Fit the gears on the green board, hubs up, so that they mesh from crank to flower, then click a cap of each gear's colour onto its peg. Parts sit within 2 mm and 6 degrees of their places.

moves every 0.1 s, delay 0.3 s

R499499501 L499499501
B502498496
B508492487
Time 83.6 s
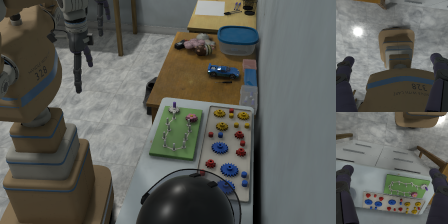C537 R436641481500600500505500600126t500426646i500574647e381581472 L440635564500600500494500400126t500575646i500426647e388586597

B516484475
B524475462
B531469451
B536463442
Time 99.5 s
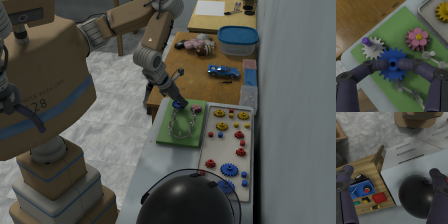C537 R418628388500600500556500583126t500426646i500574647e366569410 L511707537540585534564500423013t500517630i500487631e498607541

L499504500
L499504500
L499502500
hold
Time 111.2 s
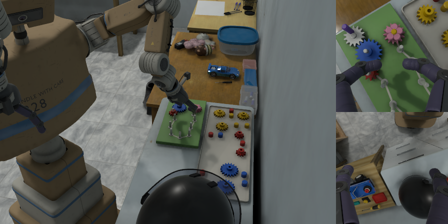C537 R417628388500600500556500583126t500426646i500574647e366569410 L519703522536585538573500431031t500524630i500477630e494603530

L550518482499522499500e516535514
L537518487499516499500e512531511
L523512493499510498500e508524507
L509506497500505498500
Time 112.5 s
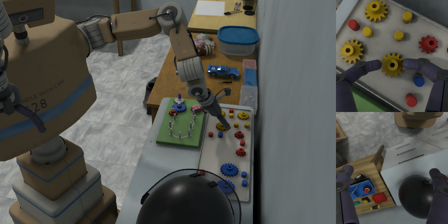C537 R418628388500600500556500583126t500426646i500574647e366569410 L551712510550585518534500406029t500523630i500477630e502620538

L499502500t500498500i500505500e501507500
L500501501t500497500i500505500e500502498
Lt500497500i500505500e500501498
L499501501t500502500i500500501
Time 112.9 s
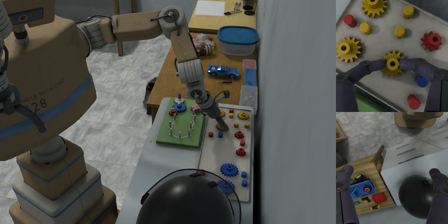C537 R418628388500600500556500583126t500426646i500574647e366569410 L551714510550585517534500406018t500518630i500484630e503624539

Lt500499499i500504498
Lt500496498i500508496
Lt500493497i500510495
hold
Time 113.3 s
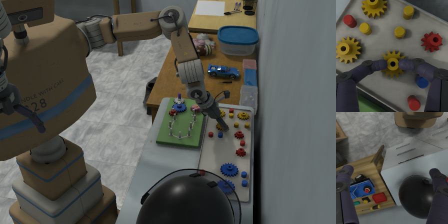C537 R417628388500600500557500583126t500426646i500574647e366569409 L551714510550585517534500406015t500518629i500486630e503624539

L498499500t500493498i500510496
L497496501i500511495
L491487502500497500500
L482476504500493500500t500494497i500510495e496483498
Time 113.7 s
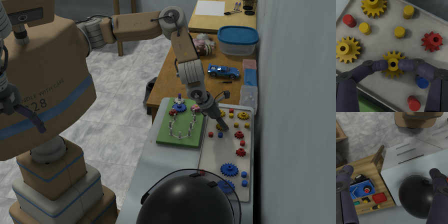C537 R418628388500600500556500583126t500426646i500574647e366569409 L551714510550585517534500406013t500516628i500487629e503624539

L465469506500488500500t500495498i500508496e493475494
L451468509500483500500i500510495e487465485
L440476511500478500500t500494497i500511494e482462475
L435487514501476501500t500493497e479465468
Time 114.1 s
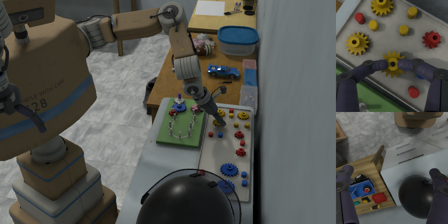C537 R418628388500600500556500583126t500426646i500574647e366569409 L546708511549585520539499408012t500516629i500487630e503620540

L437497514501476501500e482478469
L444501513501478501500e485488473
L458503510501484501500e488493479
L473502507501490501500e493497486
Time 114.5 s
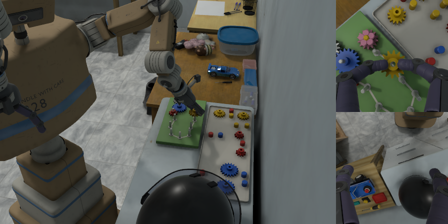C537 R417628388500600500556500583126t500426646i500574647e366569410 L522701516541585533565499424012t500516629i500487630e496606532

L486501503e498500494
L494500501500498501500t500495497i500510495e500501498
L498500501500499501500t500497498i500506497
Lt500498499i500505498
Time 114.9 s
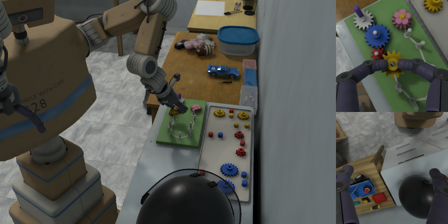C537 R417628388500600500556500583126t500426646i500574647e366569410 L506702519533585541579499438012t500516629i500487630e491602523

hold
Lt500497499
L499499500
L499500499500501500500
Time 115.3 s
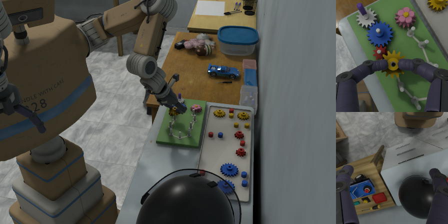C537 R418628388500600500556500583126t500426646i500574647e366569410 L506702520532585541579500439013t500517630i500487630e491602523

L499502499500502500500
L499504500500503500500
L499505501
L499505501500501500500
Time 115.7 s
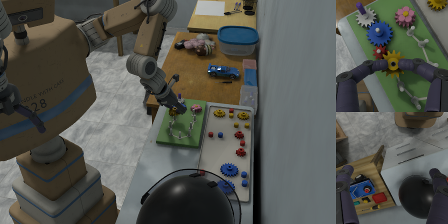C537 R417628388500600500556500583126t500426646i500574647e366569409 L506703519532585541578500438013t500517630i500487630e491602523

L499504501
L499504501
L499505500
L499505500
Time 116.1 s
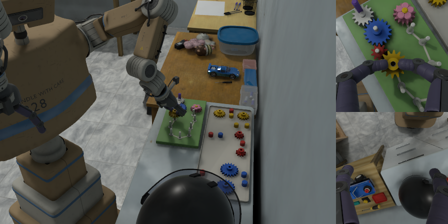C537 R418628388500600500556500583126t500426646i500574647e366569409 L506706519533585541577500436013t500517630i500487630e492604522

L499505501
L499505501
L499504501
L499504501
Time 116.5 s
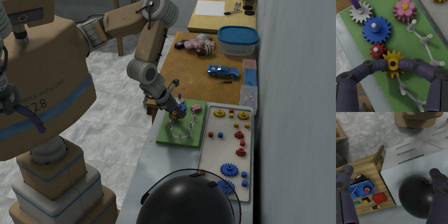C537 R418628388500600500556500583126t500426646i500574647e366569409 L506708519533585541577500436013t500517630i500487630e493606521

L499504500
L499503500
hold
hold
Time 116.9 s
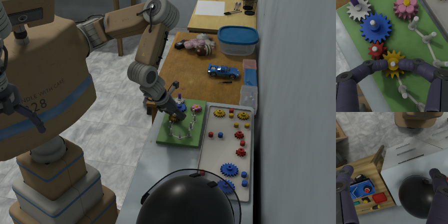C537 R418628388500600500556500583126t500426646i500574647e366569409 L505711519533585541577500436013t500517630i500487630e493608520

Li500504498
Lt500498499i500502499
L500498501t500501500i500499500
Lt500503500i500498500
L499497501t500505500i500496500
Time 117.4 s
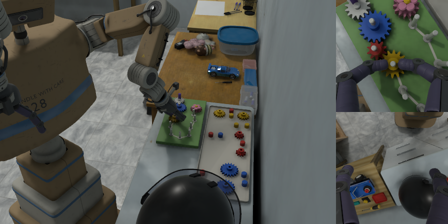C537 R417628388500600500556500583126t500426646i500574647e366569409 L505711519533585541577500436013t500517630i500487630e493609520

L499496500t500508500i500490500
L500494499500501500500t500504500i500492500
L503486495500503500500
L507478488500506500500
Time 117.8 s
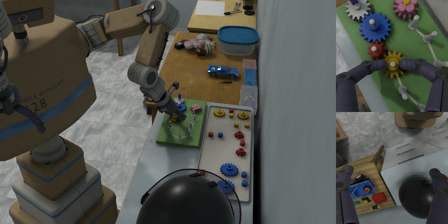C537 R418628388500600500556500583126t500426646i500574647e366569409 L506710519533585541577500436024t500523630i500482631e493608520

L515471476500513500500
L523471465500519499500
L528480457500522499500e488490489
L531491453500524500500e491499485
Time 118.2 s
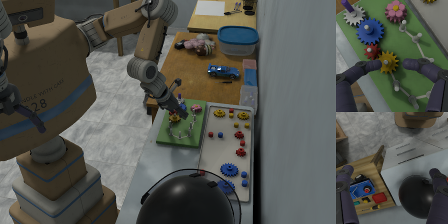C537 R418628388500600500556500583126t500426646i500574647e366569409 L509702513537585537570500429031t500524630i500477631e491602521

L532496451500526500500e498508487
L533498450500527499500e506516492
L532501451499526499500e512524496
L533503451499526499500e514529497
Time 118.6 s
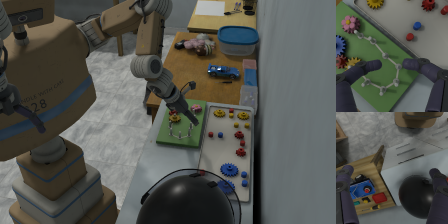C537 R417628387500600500557500582126t500426646i500574647e366569410 L523697494547585523542501409031t500524630i500477631e487601517

L533510451499526499500e514535496
L533517451499526499500e513542494
L531524454499525499500e510546492
L528526461499522499500e504542488
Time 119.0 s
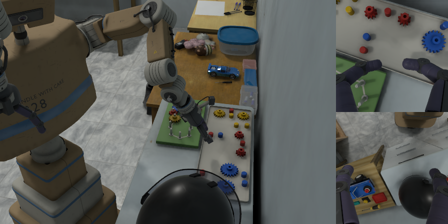C537 R417628388500600500556500583126t500426646i500574647e366569410 L537699472552585504507501400031t500524630i500477631e492612514

L520521471499517499500e499531487
L512513482499511498500e498521491
L505506491
hold
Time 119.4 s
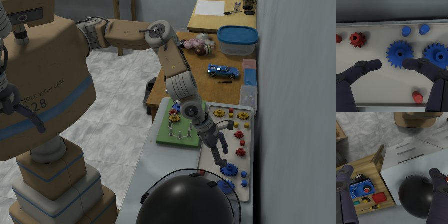C537 R418628387500600500556500583126t500426646i500574647e366569409 L548709455551585488476501403031t500524630i500477631e494627510

L499500501499501500500
hold
hold
hold
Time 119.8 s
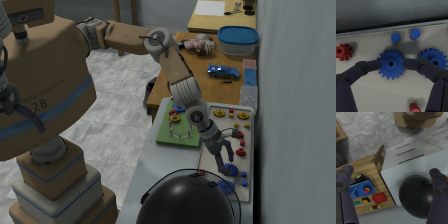C537 R417628388500600500556500583126t500426646i500574647e366569409 L550710452551585485472501404031t500524630i500477631e493630509

hold
hold
L498499502
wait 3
L500503502500499500500t500495500i500505500
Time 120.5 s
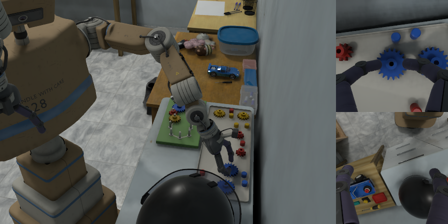C537 R417628388500600500556500583126t500426646i500574647e366569409 L550711453551585485471500404031t500524630i500477631e494630509

L501507503
L500507503t500495500i500505500
L500503502499499500500i500505500
L499502502t500498500i500505500
L499501501500500500500t500498500i500505500
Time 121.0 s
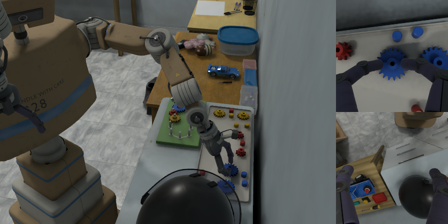C537 R417628388500600500556500583126t500426646i500574647e366569409 L550713453551585485472500404023t500520630i500481631e494631509

Lt500497500i500502500
L499500501t500499499i500503498
Lt500496497i500508495
Lt500494496i500512493
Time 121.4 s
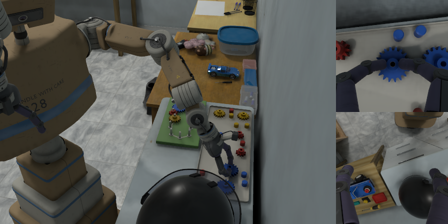C537 R417628388500600500556500583126t500426646i500574647e366569409 L550714453551585485473500404016t500518630i500485631e494632509

Li500511495
Lt500494498
Lt500495498i500509497
L498497502t500497499i500505498
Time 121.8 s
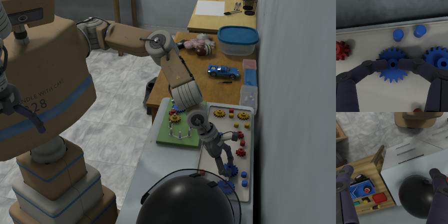C537 R418628388500600500556500583126t500426646i500574647e366569409 L550714453551585485472500404013t500517629i500487629e494632509

L494491506500497500500i500505498
L489484512500493500500t500498499i500504498
L480476522500487500500
L472471531500480500500t500497498i500505498
L466472537500476500500t500496498i500506497e499477508
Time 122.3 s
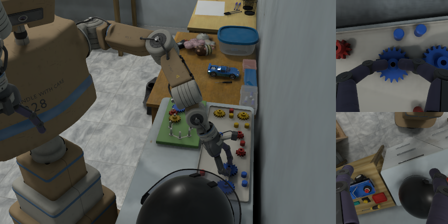C537 R418628388500600500556500583126t500426646i500574647e366569409 L549712454551585487475500403014t500517629i500487630e494629511

L463477540500474501500t500495498i500507497e494474501
L464485541500473501500t500494497i500508496e490474495
L463492542501473500500i500510496e488476493
L462497543501472500500t500493497i500511495e487478492
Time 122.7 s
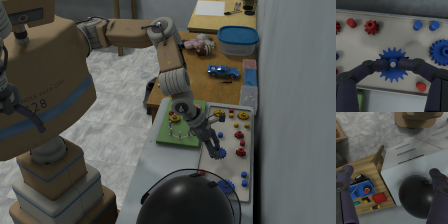C537 R417628388500600500556500583126t500426646i500574647e366569410 L537702468553585501503499400014t500517629i500487630e495619515

L462500543501472501500e486479492
L462501542501472501500t500492496i500512494e487482493
L462503542501472501500e487483494
L464504540501474501500e490487496
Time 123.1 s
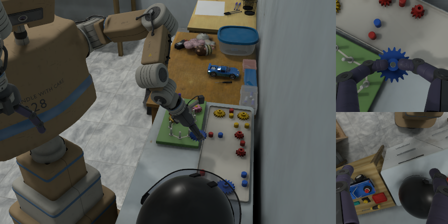C537 R417628388500600500556500583126t500426646i500574647e366569409 L522699485549585520540498408013t500517629i500487630e490609513

L467505537501476501500e492490497
L475504527501482501500e496495499
L484502517501489501500e500499501
L492501509500494501500t500493497i500510496e502501501
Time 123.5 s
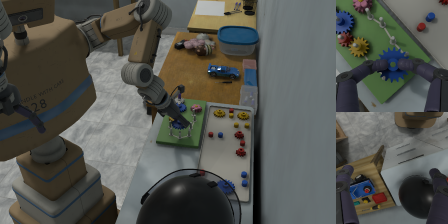C537 R417628388500600500557500583126t500426646i500574647e366569410 L507701502539585536570499429013t500516629i500487630e486603512

Lt500496498i500506497
L498499501500499501500t500496499i500505498
hold
hold
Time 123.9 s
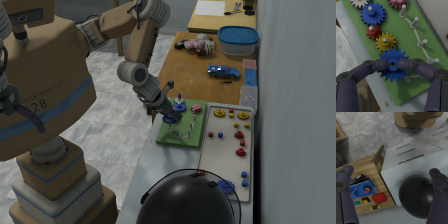C537 R417628388500600500556500583126t500426646i500574647e366569410 L501702508533585542580499439013t500516629i500487630e486602513

L500499501t500496498
hold
L500499501500502500500
L500500501500505500500
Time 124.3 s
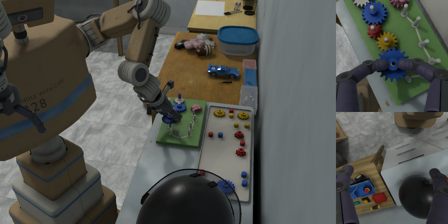C537 R417628388500600500556500583126t500426646i500574647e366569409 L501702508532585542580500440013t500517630i500487631e486602513

L500502502500507500500
L500504502500507500500
L499505501500506500500
L499505500500505500500
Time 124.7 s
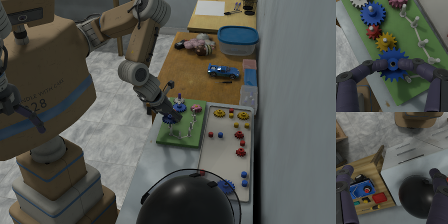C537 R417628388500600500556500583126t500426646i500574647e366569409 L501703508533585541577500437013t500517630i500487631e486602513

L499504500
L500505501
L500505501
L499505501
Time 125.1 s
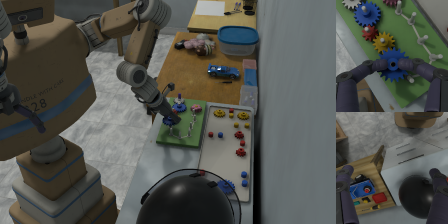C537 R417628388500600500556500583126t500426646i500574647e366569409 L501705508536585538572500431013t500517630i500487631e486604512

L499505501
L499505501
L499504501
L499504501
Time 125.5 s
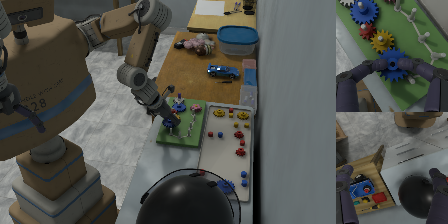C537 R417628388500600500556500583126t500426646i500574647e366569409 L501708508536585538572500430013t500517630i500487631e487606511

L500504501
L500504501
hold
hold
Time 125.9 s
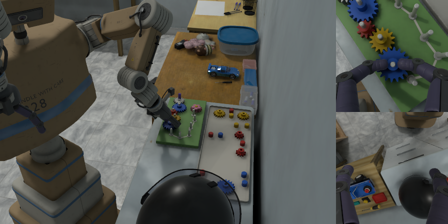C537 R417628388500600500556500583126t500426646i500574647e366569409 L501710508536585538572500431013t500517630i500487631e488608510

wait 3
L500499501
hold
hold
Lt500497498i500505498
L500498501t500499499i500502499
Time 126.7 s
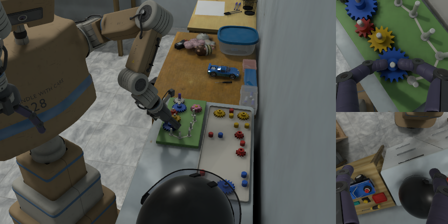C537 R417628388500600500556500583126t500426646i500574647e366569409 L502711508536585538572500431013t500516630i500487631e488608510

Lt500501500i500499500
L500498501t500503500i500497500
L500497501t500505501i500495500
L500495501t500508500i500490499
L504489500500504500500t500505500i500492500
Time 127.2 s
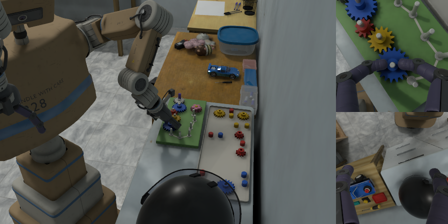C537 R417628388500600500556500583126t500426646i500574647e366569409 L502711508536585538572500431017t500518630i500485631e488608510

L511483499500509500500i500496500
L523480497500517500500
L534481495500524500500t500499500
L542488493500530499500e513496532
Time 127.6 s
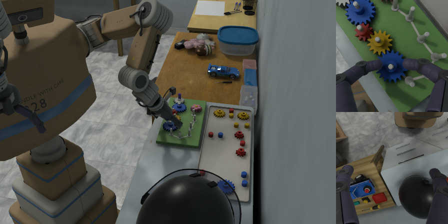C537 R417628388500600500556500583126t500426646i500574647e366569409 L504707508539585536568500426032t500525630i500477631e487605513

L547494493500533499500e521507542
L547498493500534500500e526518552
L547499492500534500500e526525559
L547500492499535499500e522532562
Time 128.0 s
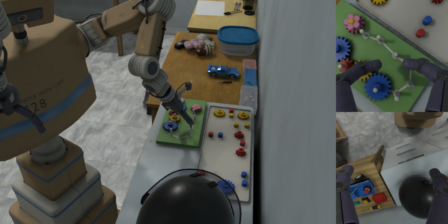C537 R417628388500600500556500583126t500426646i500574647e366569409 L519702505548585521539500408031t500524630i500477631e490601521

L547502493499534499500e515535560
L547506493499534499500e510540551
L547511493499533499500e506537536
L546515494499532499500
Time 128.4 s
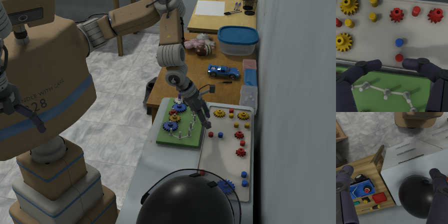C537 R418628388500600500556500583126t500426646i500574647e366569409 L539702500552585495490500400031t500524630i500477631e500610545

L540515494499529499500
L530511495499523499500
L517507496499514499500
L507503498499507499500
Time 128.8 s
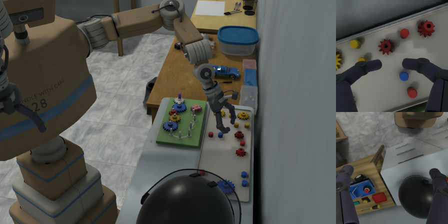C537 R418628388500600500557500583126t500426646i500574647e366569410 L561709497543585471443501418031t500524630i500477631e503625560

hold
hold
hold
hold
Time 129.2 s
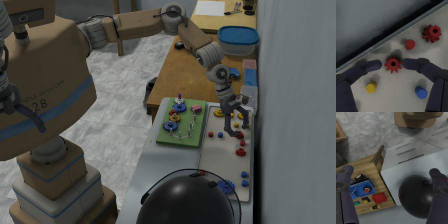C537 R418628388500600500556500583126t500426646i500574647e366569410 L566711496540585465433501426031t500524630i500477631e503628558

L498498499
L497498498
hold
hold
hold
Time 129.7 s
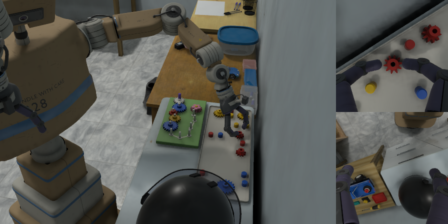C537 R418628388500600500556500583126t500426646i500574647e366569410 L565711495540585465433500426031t500524630i500477631e503628559

L499503501t500495500i500505500
L499507502
L499506502i500505500
L499503501499500500500t500498500i500505500
L499501500t500498500i500505500
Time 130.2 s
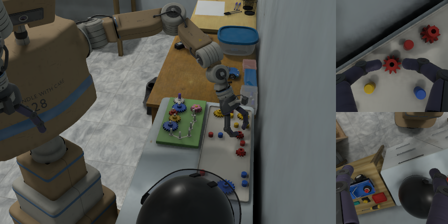C537 R418628388500600500556500583126t500426646i500574647e366569410 L565711495540585465433500426028t500523630i500478631e503628558

L499501500t500497500i500505500
Lt500497500i500502500
L498501500t500499499i500504498
Lt500497497i500508495
